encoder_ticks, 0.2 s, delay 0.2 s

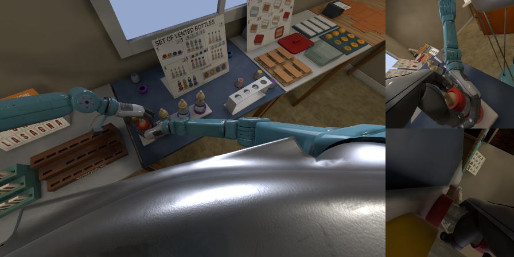R joints 36 6 -78 61 -17 16 -31, 438 154 61, 79 55 -28, -58 82 0, 14, tips 15 29 122, 21 63 123, 5 53 123. L joints 83 46 -112 102 101 -31 -40, 405 134 133, 0 1 -100, -13 99 1, 60, tips 15 -9 124, 22 -84 126, 4 -84 126. Torso joints 411. Base. Camera 96 -15 645, 41 -10 -91, -25 -97 0
2459,2113,1157,2737,1856,2230,1695,14,15,29,122,21,63,123,5,53,123,2992,2572,778,3210,3194,1691,1596,60,15,-9,124,22,-84,126,4,-84,126,411,0,0,2048

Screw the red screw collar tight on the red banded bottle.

2459,2113,1157,2735,1856,2232,1694,0,16,50,116,20,52,120,5,49,121,2869,2626,899,3337,2653,1645,2280,61,15,-9,124,22,-84,126,4,-84,126,411,0,0,2048
